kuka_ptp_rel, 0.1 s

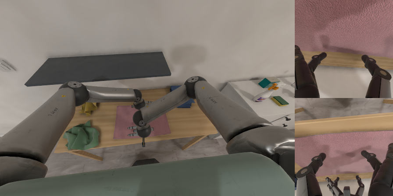R joints 74 7 -117 109 -71 -43 103, 388 -4 49, 33 2 -94, -1 100 2, 91, tips 0 -57 145, 23 103 129, 0 52 146, -23 102 129. L joints 77 8 -115 80 -50 -36 69, 601 3 48, 49 -1 -87, 0 100 -1, 91, tips 0 56 145, 23 -103 129, 0 -52 146, -23 -103 129. Torso joints 826. Base. Head -6 52. Camera 131 -8 765, 61 -6 -79, -10 -99 0

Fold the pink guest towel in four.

R: PTP_REL {A1 -0.19, A2 0.06, A3 -0.04, A4 -0.33, A5 0.43, A6 0.19, A7 -0.53}
R: GRIP(80.0)
R: SET_thumb({thumb_x 0.0, thumb_y -2.7, thumb_z 0.6})
L: PTP_REL {A1 -0.18, A2 -0.13, A3 0.14, A4 -0.74, A5 -0.11, A6 0.86, A7 -0.40}
L: GRIP(81.3)
L: SET_thumb({thumb_x 0.0, thumb_y 3.9, thumb_z 0.6})
L: SET_ring({ring_x 0.0, ring_y 1.0, ring_z 0.3})
